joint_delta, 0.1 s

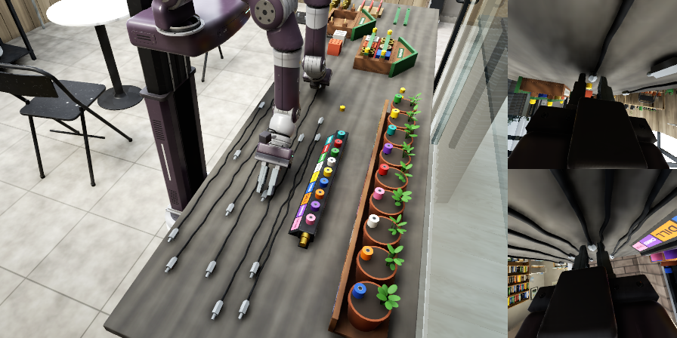R joints 7 62 47 68 -94 45 -4, 389 -388 24, 0 -71 -70, 100 0 0, 19. L joints -22 70 30 77 -65 46 -4, 388 215 24, 0 70 -72, -100 -1 -1, 25. Torso joints 897. Base. Camera 611 -1025 742, -27 67 -69, 93 37 0

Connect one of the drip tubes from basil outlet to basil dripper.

R502506499494496500501500 L500505501496496499504500 B500500500
